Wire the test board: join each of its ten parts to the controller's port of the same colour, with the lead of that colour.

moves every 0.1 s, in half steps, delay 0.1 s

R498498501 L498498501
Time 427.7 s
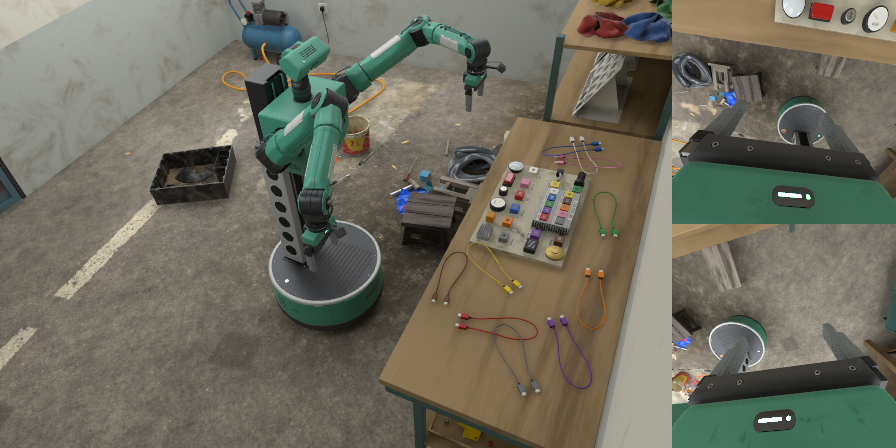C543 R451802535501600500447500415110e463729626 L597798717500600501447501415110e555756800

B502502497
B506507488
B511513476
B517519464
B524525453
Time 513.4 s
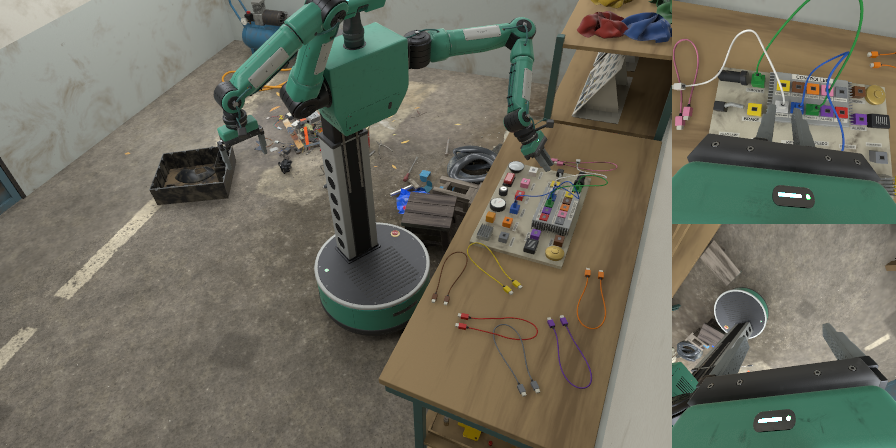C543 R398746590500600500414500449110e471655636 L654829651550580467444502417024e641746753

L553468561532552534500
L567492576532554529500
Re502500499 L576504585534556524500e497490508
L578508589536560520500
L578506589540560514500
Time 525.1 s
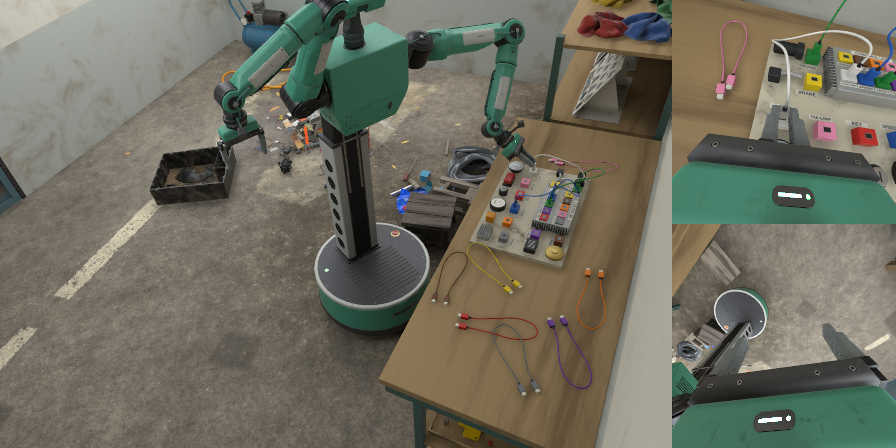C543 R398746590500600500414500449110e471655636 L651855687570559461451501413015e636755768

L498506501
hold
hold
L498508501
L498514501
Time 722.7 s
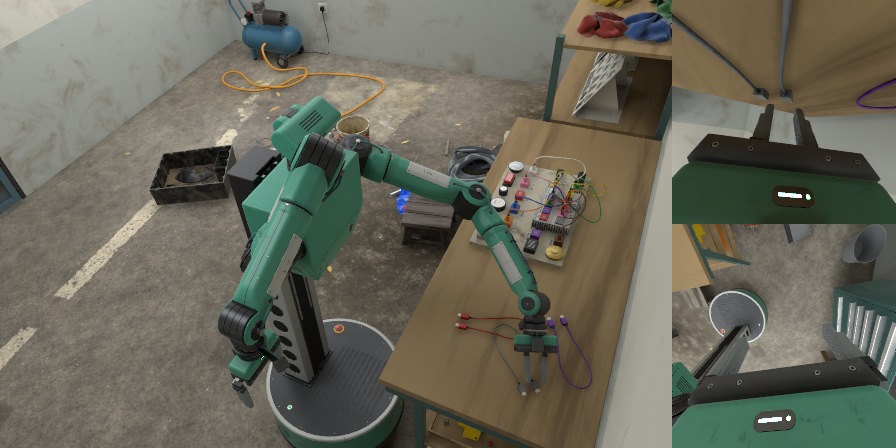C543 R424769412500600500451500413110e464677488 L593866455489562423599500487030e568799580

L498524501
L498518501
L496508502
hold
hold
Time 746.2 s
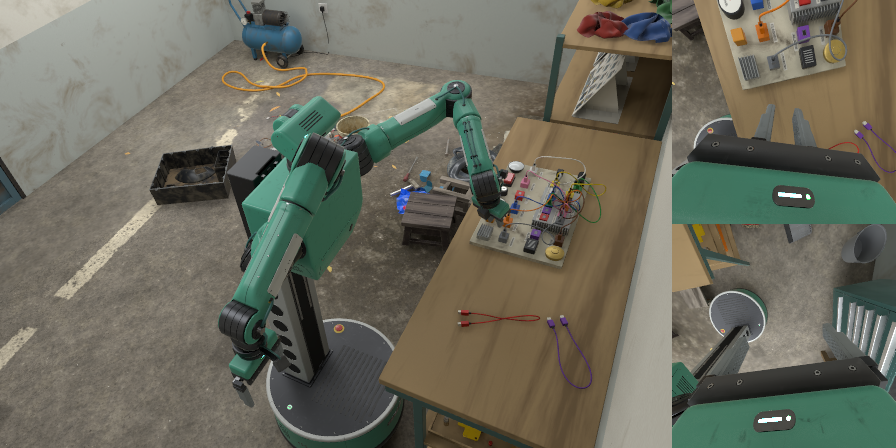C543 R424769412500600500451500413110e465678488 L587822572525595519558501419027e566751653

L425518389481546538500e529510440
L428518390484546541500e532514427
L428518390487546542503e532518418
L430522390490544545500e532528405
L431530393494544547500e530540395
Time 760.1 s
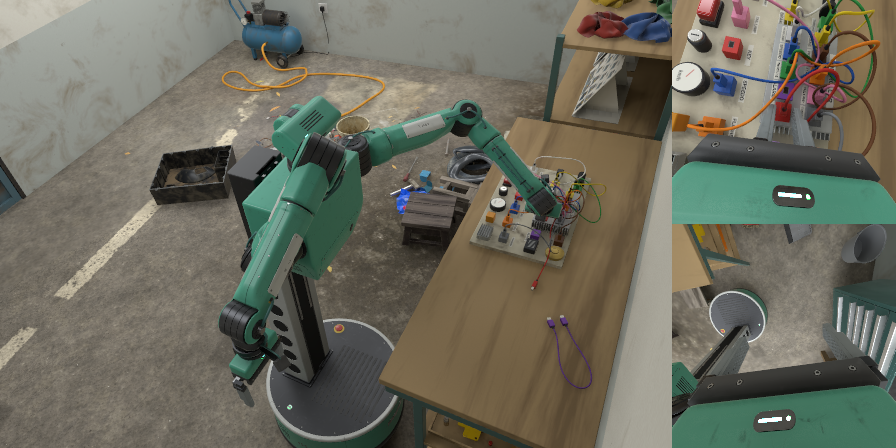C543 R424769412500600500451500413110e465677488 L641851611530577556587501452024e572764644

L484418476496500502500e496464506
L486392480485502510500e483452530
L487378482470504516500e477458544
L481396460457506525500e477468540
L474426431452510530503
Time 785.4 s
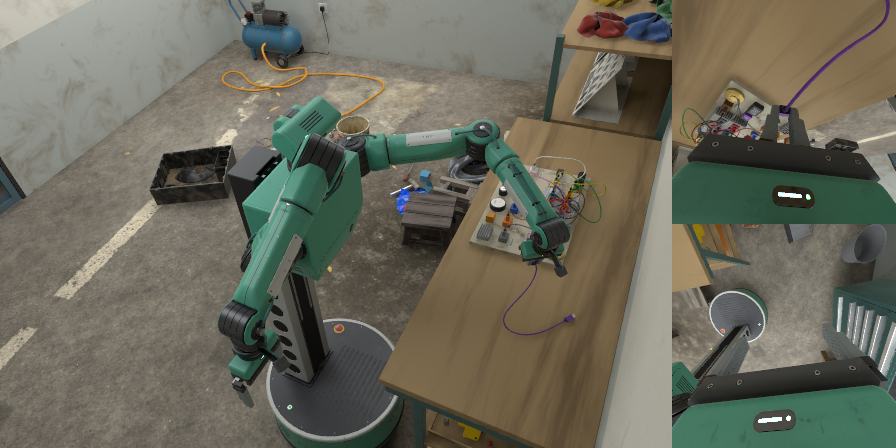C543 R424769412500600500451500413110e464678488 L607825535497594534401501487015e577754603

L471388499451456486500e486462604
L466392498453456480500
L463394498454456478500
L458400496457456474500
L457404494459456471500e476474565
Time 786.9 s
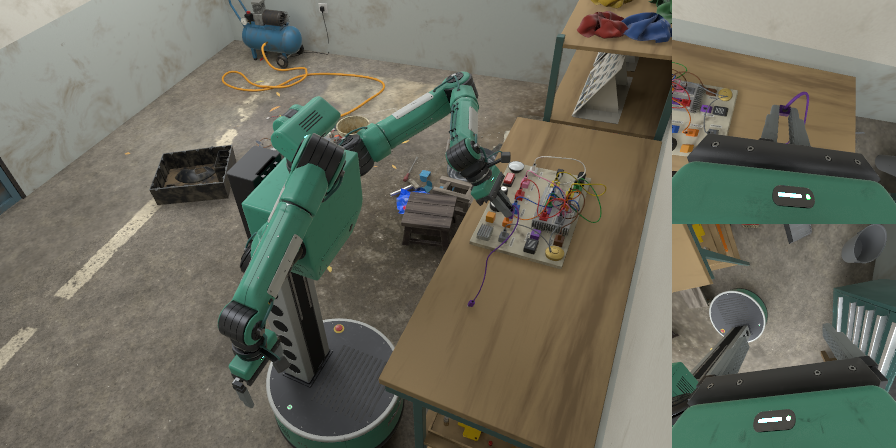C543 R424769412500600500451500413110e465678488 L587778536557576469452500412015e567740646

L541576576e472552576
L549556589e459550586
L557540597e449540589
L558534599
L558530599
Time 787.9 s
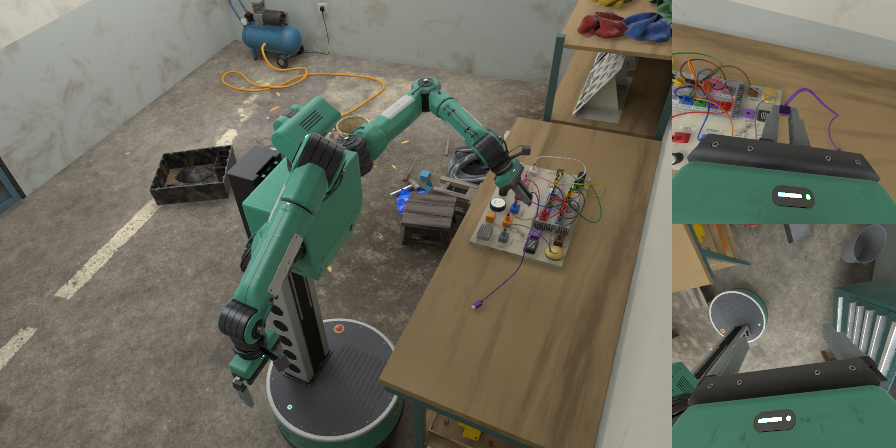C543 R424769412500600500451500413110e465678488 L616806582557576469452500413015e544761684

L545568576
L534590557
L518606533e505506497
L507610514e517504490
L499604503e524506482
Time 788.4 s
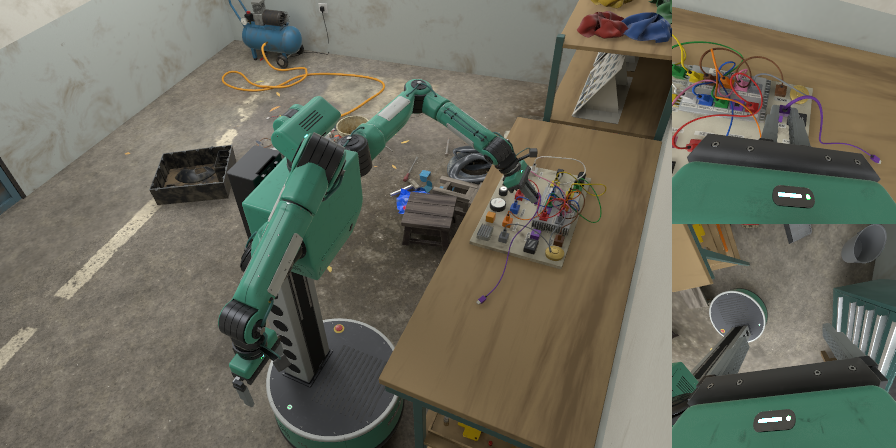C543 R424769412500600500451500413110e465678488 L627827601557576469452500412015e538765688

L496592500e528508480
L496570500
L497550499
L496526500
hold
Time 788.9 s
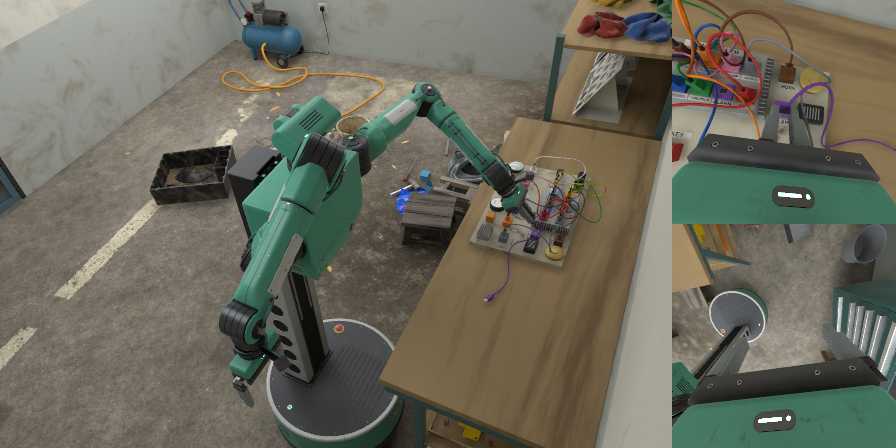C543 R424769412500600500451500413110e465678488 L627850601557576469452500413015e543767684

hold
hold
hold
hold
L498496496
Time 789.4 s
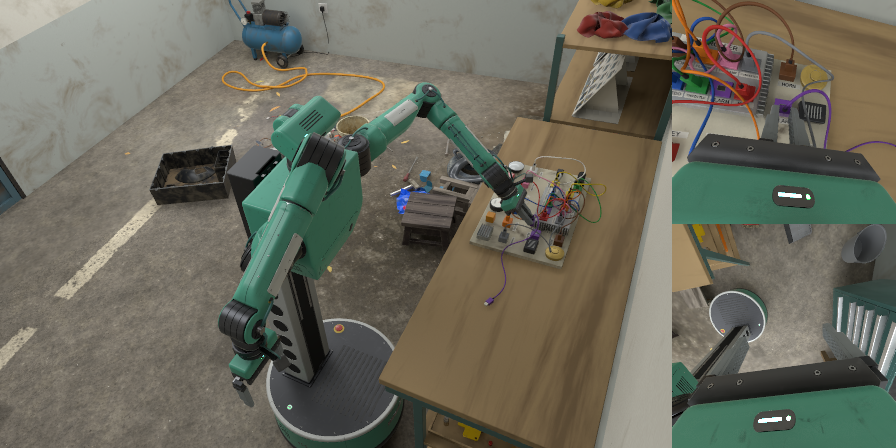C543 R424769412500600500451500413110e465678488 L627851601557576469452500412015e543767684

hold
hold
hold
hold
hold
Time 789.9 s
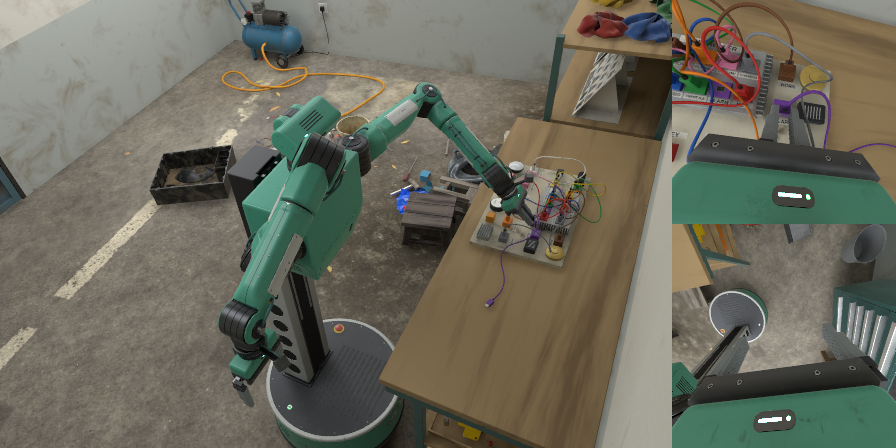C543 R424769412500600500451500413110e465678488 L627851601557576469452500413015e544767684

L499514498
L501530497
L507524492
L514508491
L513498489
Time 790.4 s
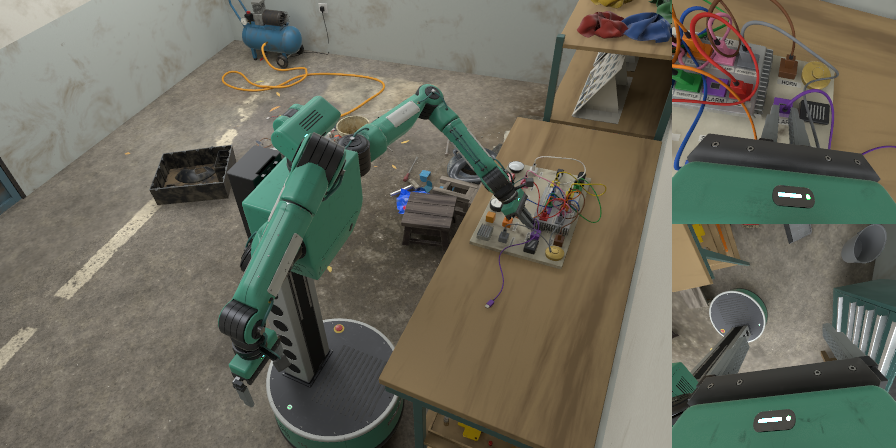C543 R424769412500600500451500413110e465678488 L628855600557576469452500413015e546768682

L510496493
hold
L499500498
L496508500
L497512499
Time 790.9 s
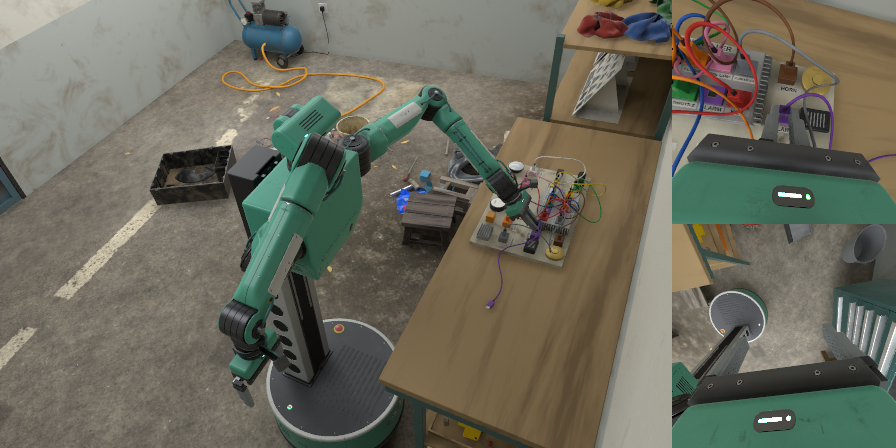C543 R424769412500600500451500413110e465678488 L631856599557576469452500412015e548768680

L497508499
hold
hold
hold
L497512499
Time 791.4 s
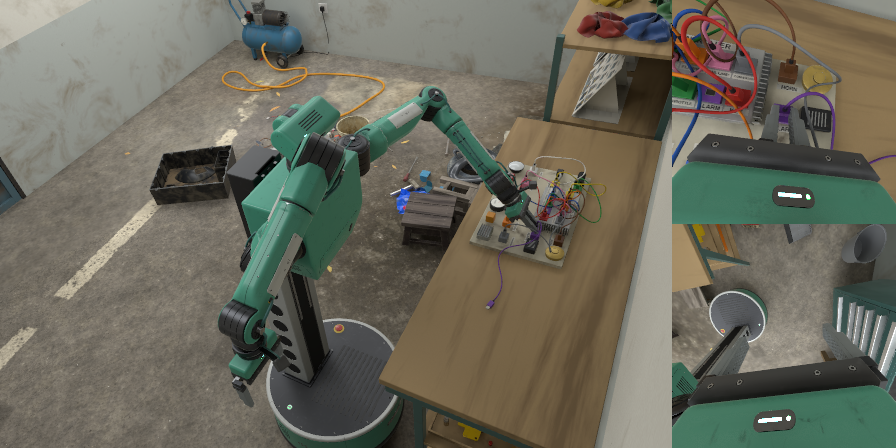C543 R424769412500600500451500413110e465678488 L630857599557576469452500412015e548769680

L497516499
L497522499
L497530499
hold
hold
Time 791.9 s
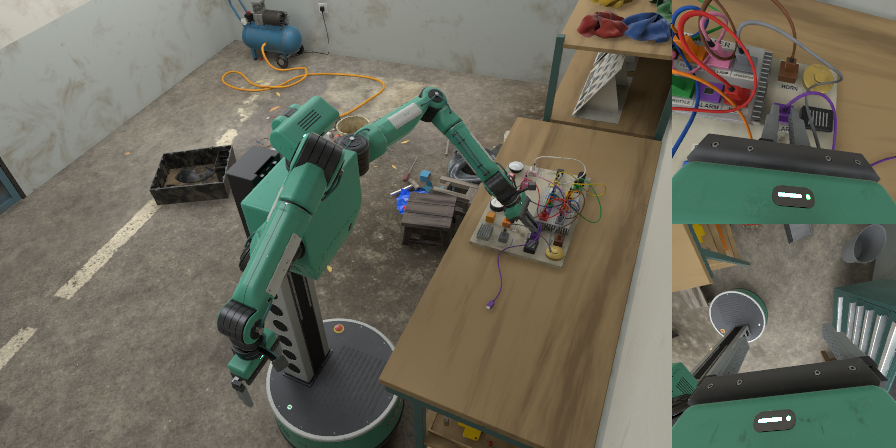C543 R424769412500600500451500413110e465678488 L630859599558575468452501412015e549770679

hold
L497508499
L497498499502500504510
L497496499501500502509
hold
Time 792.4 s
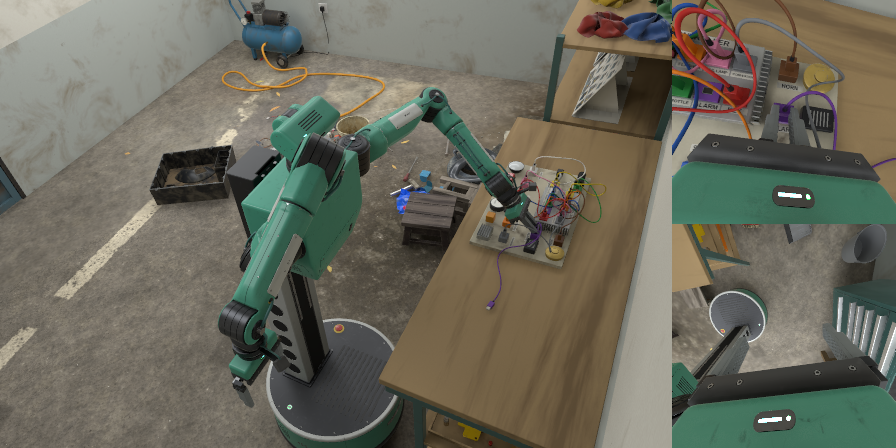C543 R424769412500600500451500413110e465678488 L630859599558576469452501412018e549770679

hold
hold
L496496500
L494494501
L487484504
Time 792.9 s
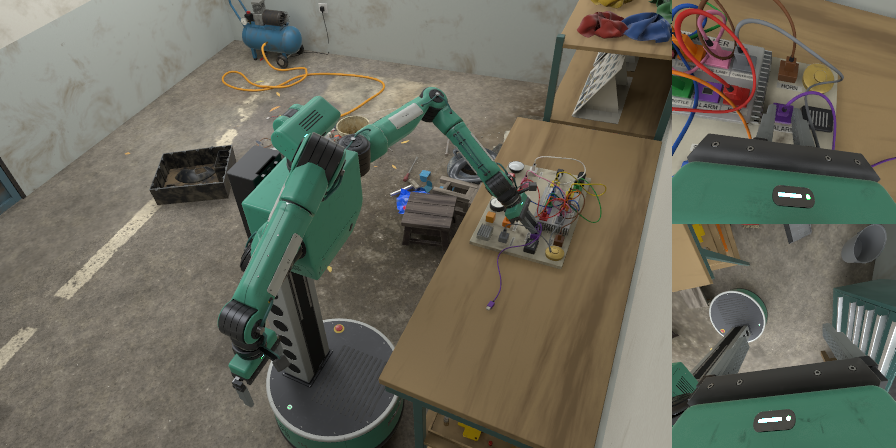C543 R424769412500600500451500413110e465678488 L630858599557576469452501412024e548770679

L480470509
L475442512
L473416513502500504500
L480388509509492518500
L485374501516482532500
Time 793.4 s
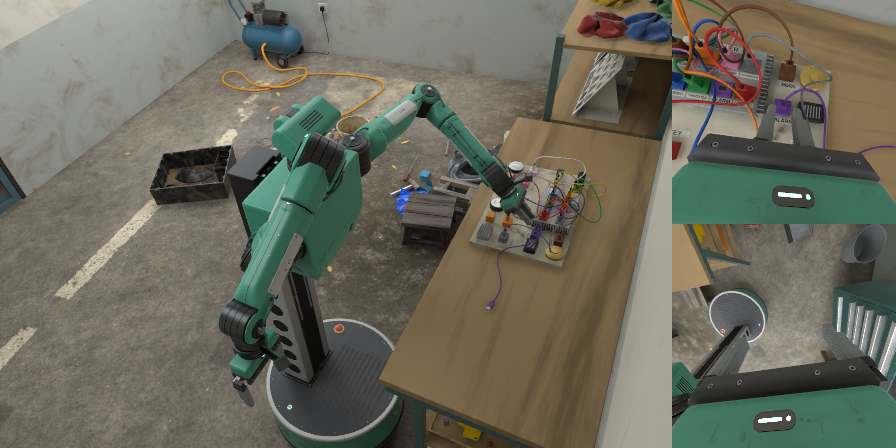C543 R424769412500600500451500413110e465678488 L626847602557576469452500412024e542767686

Re502502499 L482380480520474546500e545462461
L469400459521466552503
L451436426516458548500
L431474398511452541500
L423496386506450537500e576470399
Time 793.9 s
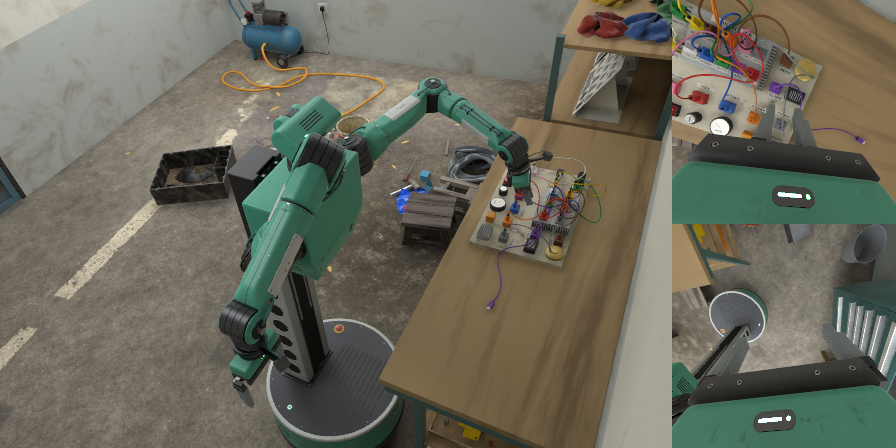C543 R424769412500600500451500413110e465678488 L619821594528596493476500403027e552758675

L421504385501452535500e565472400
L422506384498452532500
L424508383495452531500
L424508383493452532500
L424508383489452532503e534510422
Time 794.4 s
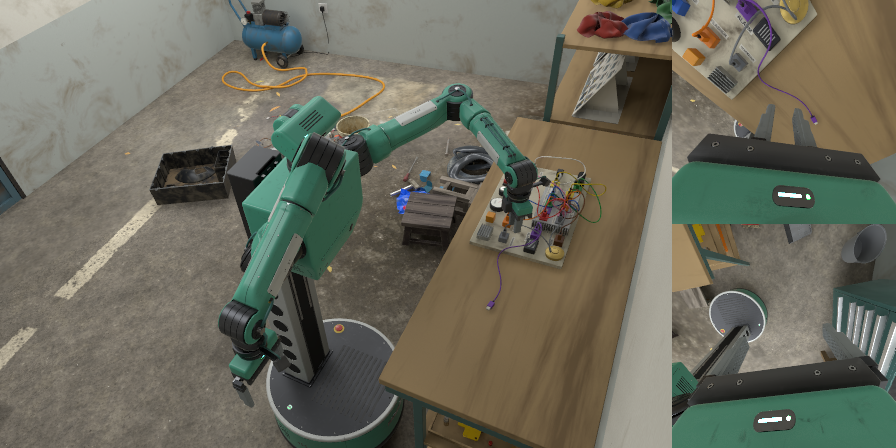C543 R424769412500600500451500413110e465677488 L599822564499600501521501402027e568753651

L425514385484452532500e525510432
L430524391480452532500
L441552409473456537500
L457582432467462542500
L478610464463472542500
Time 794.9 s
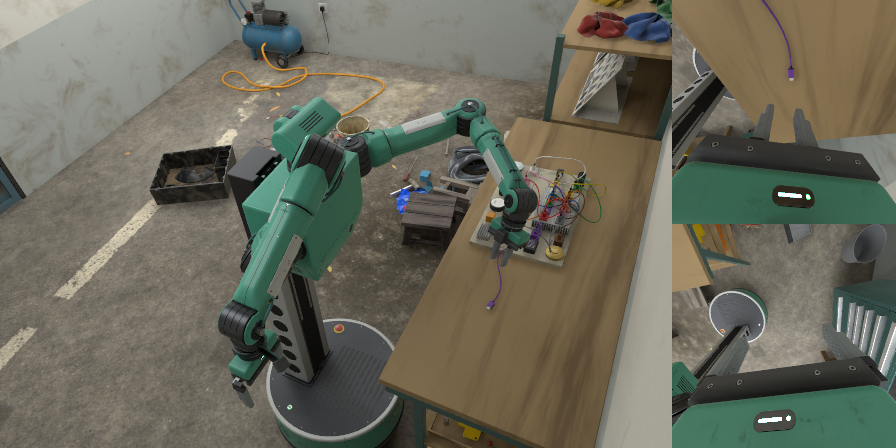C543 R424769412500600500451500413110e464678488 L581829535472594480560501420030e574760635

L494618487463480538500
L503612501465486530500e481602520
L504596505469488524500e481586511
L502574504476492518500e482570504
L499554503482494513500e487554500
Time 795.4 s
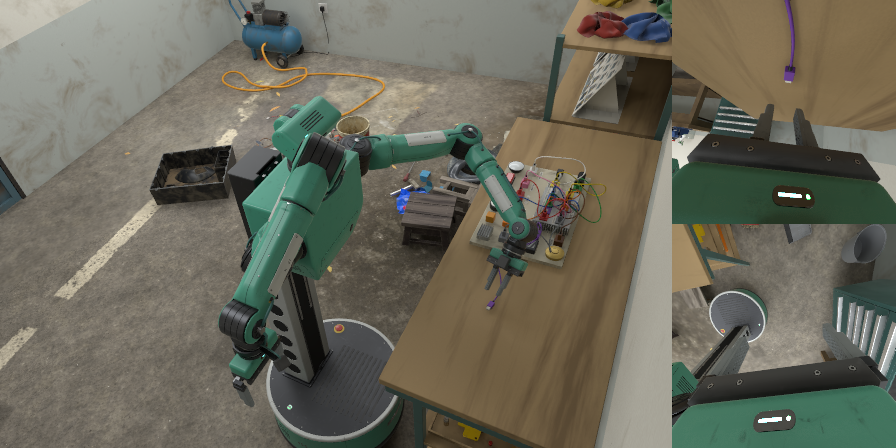C543 R424769412500600500451500413110e464678488 L578857530450570449573501431030e571785639

L498528501490496507500
hold
L500498500
hold
L498500501
L498510501500498500500
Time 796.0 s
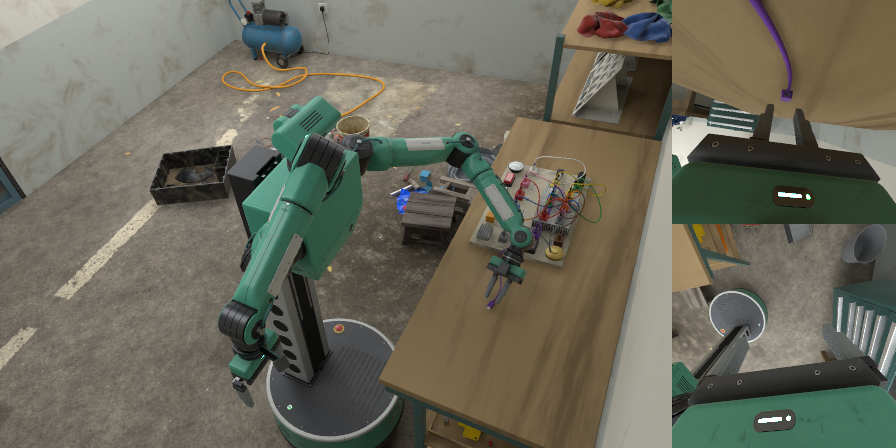C543 R424769412500600500451500413110e464678488 L578865530447562441575501434030e569793639

L500520500500496500500
L499520498
L499514498
L498506501502498499500
hold
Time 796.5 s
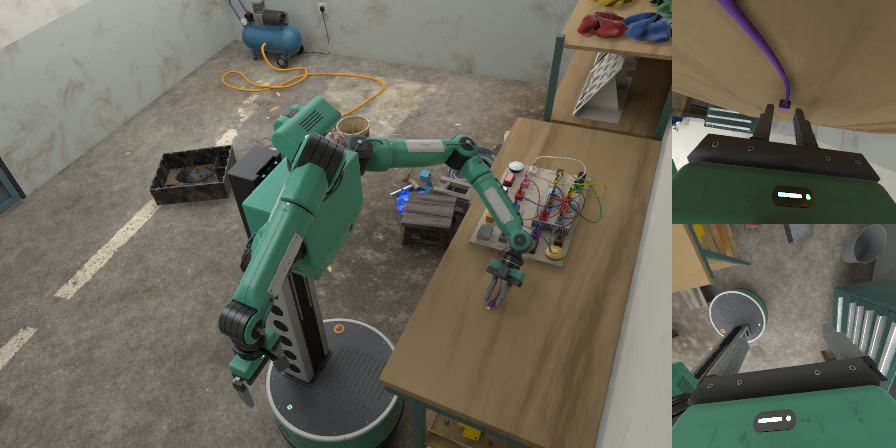C543 R424769412500600500451500413110e464678488 L578869530448562441576501435030e569795638

L498498501
L498498501500500500485
hold
hold
hold
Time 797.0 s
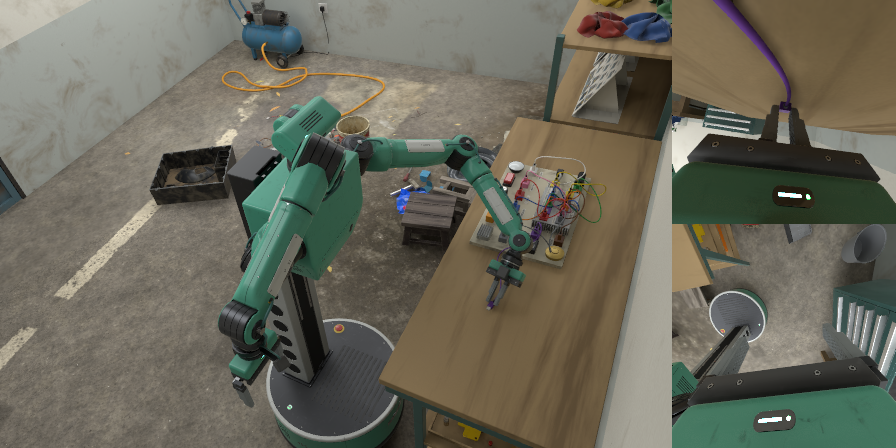C543 R424769412500600500451500413110e464678488 L578869530449562441576501436015e569795639

hold
L498502501
L498504501
L498508501
L498510501
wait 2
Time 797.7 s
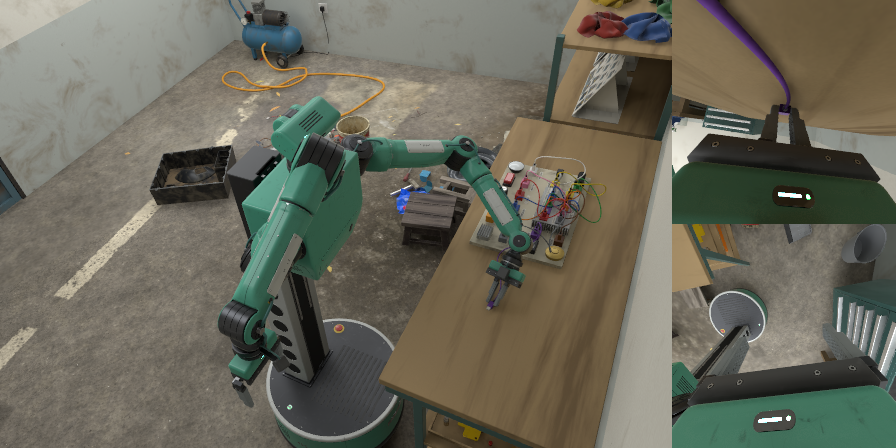C543 R424769412500600500451500413110e464678488 L578870530449562440576501436016e569796638

L497502499500500500492
L497500499500500500492
L497500499499500498492
hold
hold
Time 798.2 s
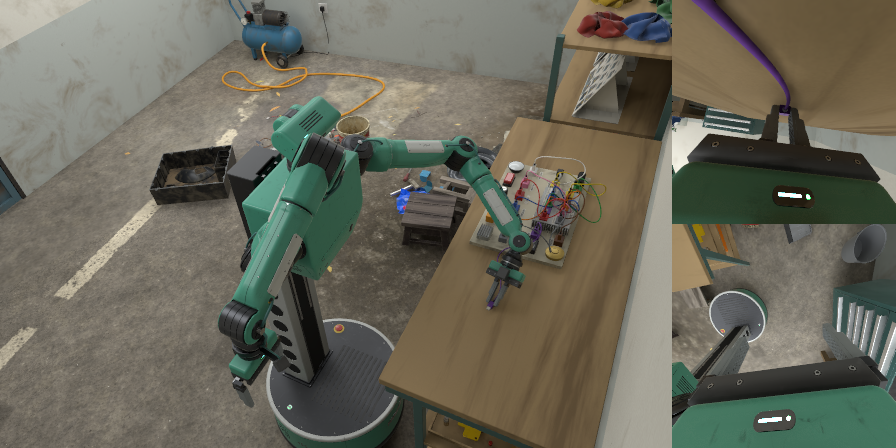C543 R424769412500600500451500413110e465678488 L578870530449562440576501436015e568796639

hold
L497480499505502496500
L497456499511504490500
L497422499519506484500
L495398498524508480500e522412494
L495378498528510475500e523396487
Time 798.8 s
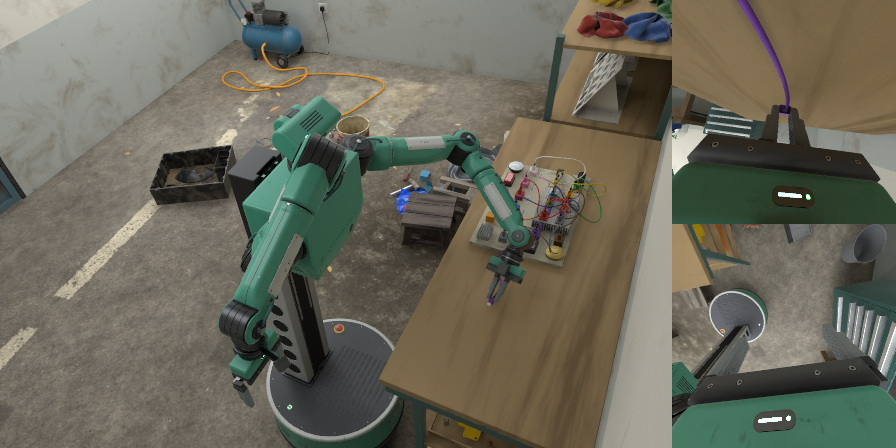C543 R424769412500600500451500413110e464678488 L578862530452569446575501434015e570788639

L497370499531512472500e519396480
L502368508532514469500e516398477
L510374522531518467500e507402481
L532398553528528467500e498422496
L554430585526536470500e491444513
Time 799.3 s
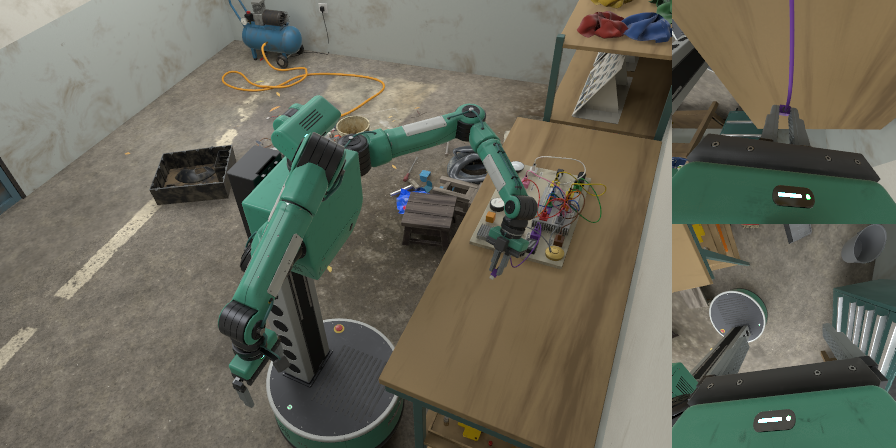C543 R424769412500600500451500413110e464677488 L579829532469591472567500426015e574761636

L568464605519540475500e485468534
L572486614516542477500
L575498619511542477500
L576498617508542476500e475500559
L575498615508542476500e471500560
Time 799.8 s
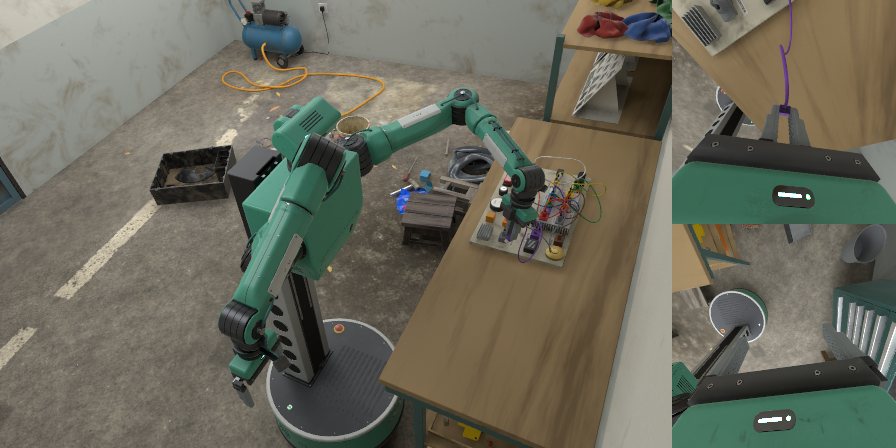C543 R424769412500600500451500413110e464678488 L597819558487599496537501407015e570753647

L575498615508542474500e468504562
L576498617503542474500e463514566
L576498617501542475500e460518565
L576500617501540475500e454514566
L577498614499540474500
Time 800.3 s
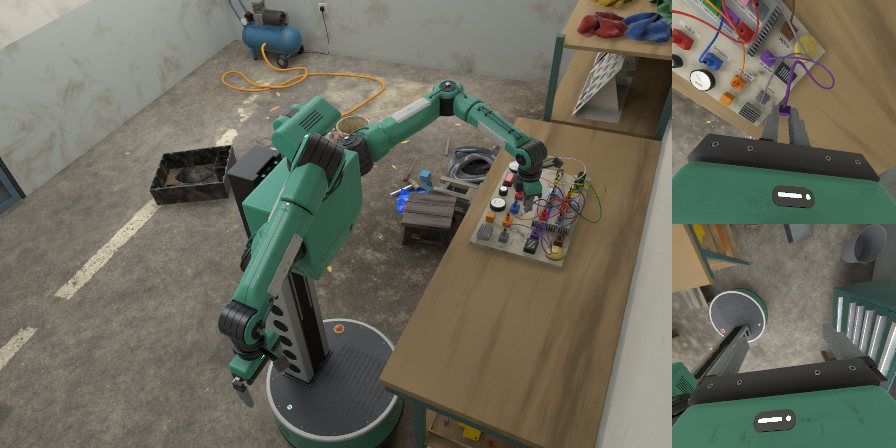C543 R424769412500600500451500413110e464677488 L618819589509600500499500400015e560755665

L577498614496542473500
L575506611493542472500
L563540594490538465500
L550574572484532457500
L527594538483522459500
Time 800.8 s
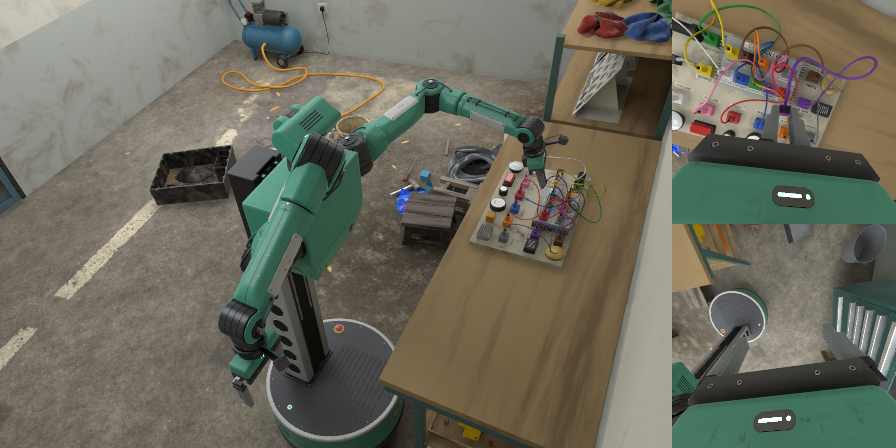C543 R424769412500600500451500413110e464678488 L638823618531594488463500407015e547762681

L508594512484512466500
L498576496487506473500
L495556494488504479500
L496530495
hold
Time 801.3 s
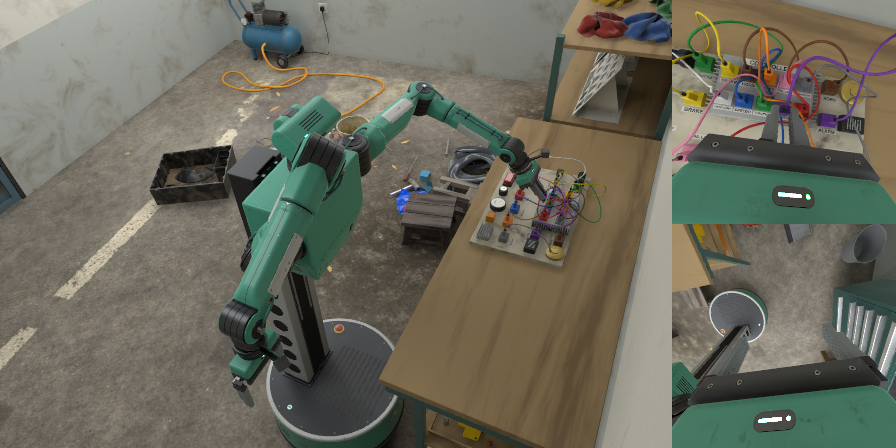C543 R424769412500600500451500413110e465678488 L642845623554579471452501412015e539767687

L496498497500500500500
hold
hold
hold
L507506481e524496484
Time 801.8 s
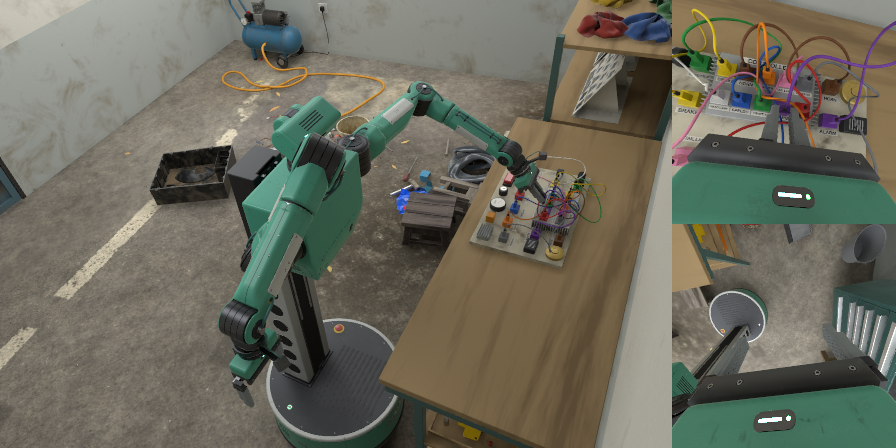C543 R424769412500600500451500413110e465678488 L642846623555578470452501413015e539767687

L518514467e537496471
L515516471
L502518490
L499510507
L499504516
